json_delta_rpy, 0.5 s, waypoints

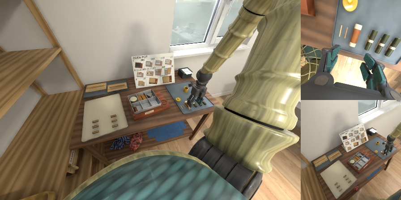R 370 -599 92, -9 3 -100, -27 -96 0, 69. Head -33 46. Camera 119 -44 651, 59 -38 -72, -54 -84 0

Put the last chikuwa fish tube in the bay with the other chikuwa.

{"arm": {"position": {"x": 1.0, "y": 0.4, "z": -3.7}, "rotation": {"roll": -0.2, "pitch": 0.0, "yaw": 0.0}, "grip": 0.33}, "head": {"pan": 0.1, "tilt": 0.0}}
